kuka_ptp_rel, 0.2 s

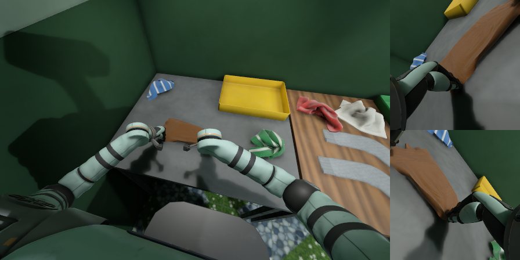R joints 47 9 -59 94 39 -105 98, 444 68 823, 0 0 -100, 99 14 0, 0, tips 12 35 105, 18 41 105, 3 38 105. L joints 8 42 -19 115 44 -77 53, 434 277 792, 0 0 -100, -100 7 0, 0, tips 11 -43 103, 18 -38 104, 3 -39 105. Torso joints 264. Base. Head 14 49. Camera 120 21 1381, 56 16 -81, 25 -97 -2

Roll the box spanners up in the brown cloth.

L: PTP_REL {A1 -0.30, A2 0.13, A3 0.09, A4 0.26, A5 -0.02, A6 0.07, A7 0.00}
